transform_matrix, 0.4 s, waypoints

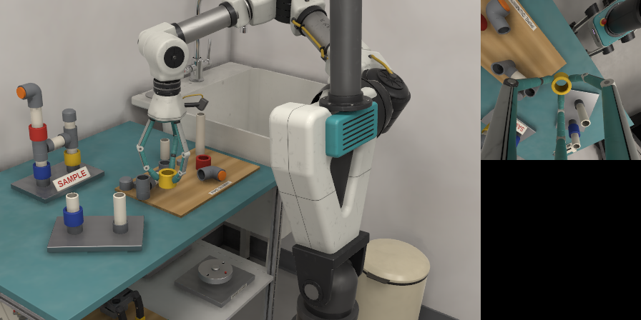R 465 -9 110, 0 0 -100, -45 89 0, 35, tips 0 -23 198, 21 12 199, -21 12 199. Base. Camera -472 880 759, 57 -70 -43, -76 -65 5
matrix: -0.893 -0.450 -0.003 0.465 -0.450 0.893 0.001 -0.009 0.002 0.002 -1.000 0.110; gripper: 0.035; thumb: 0.000 -0.023 0.198; index: 0.021 0.012 0.199; middle: -0.021 0.012 0.199
base: 0.000 0.000 0.000

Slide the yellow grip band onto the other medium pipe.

matrix: -0.867 -0.498 -0.001 0.474 -0.498 0.867 -0.004 0.122 0.002 -0.003 -1.000 0.148; gripper: 0.020; thumb: 0.000 -0.007 0.194; index: -0.001 -0.001 0.191; middle: 0.002 -0.001 0.191
